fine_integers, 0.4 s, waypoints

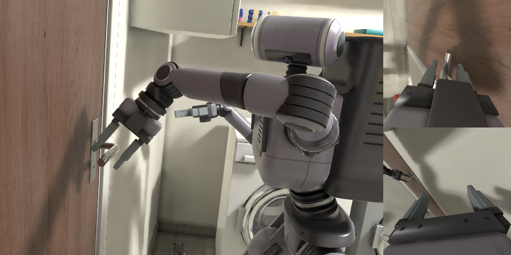R 386 -333 998, 74 67 -7, 63 -73 -26, 94. L 509 382 1024, 57 14 -81, 81 1 58, 48. Camera 318 1173 1278, 3 -98 -22, -99 -5 10
38648,-33262,99778,-18636,-4512,-15711,9400,50916,38159,102442,18590,19621,7437,4822

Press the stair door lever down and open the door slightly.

38646,-33267,99772,-18633,-4511,-15710,9400,52249,38741,100573,18584,19594,7463,4822
